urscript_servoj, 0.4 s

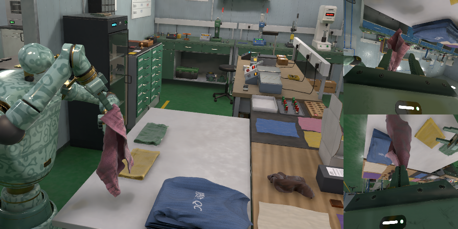R joints 115 43 -55 91 142 -127 54, 544 -207 1224, 38 37 -85, -69 72 1, 2. L joints 65 53 -61 135 65 -40 29, 460 36 1004, 42 -84 -33, 89 45 -1, 45. Torso joints 249. Base. Camera 974 -1239 1599, -18 92 -34, 98 21 5
servoj([2.0031, 0.7573, -0.9593, 1.5829, 2.4853, -2.2127, 0.9465]) # right
rq_move(249) # right
servoj([1.1324, 0.9259, -1.0647, 2.3504, 1.1419, -0.6929, 0.5134]) # left
rq_move(151) # left
set_torso([0.249])
set_base([0.000, 0.000, 0.0000])

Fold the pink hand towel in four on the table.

servoj([2.0655, 0.7123, -1.0404, 1.6132, 2.3943, -2.1738, 1.1557]) # right
rq_move(255) # right
servoj([0.9552, 0.7861, -0.9845, 2.4155, 0.7495, -0.8591, 0.8298]) # left
set_base([0.000, 0.000, 0.0001])
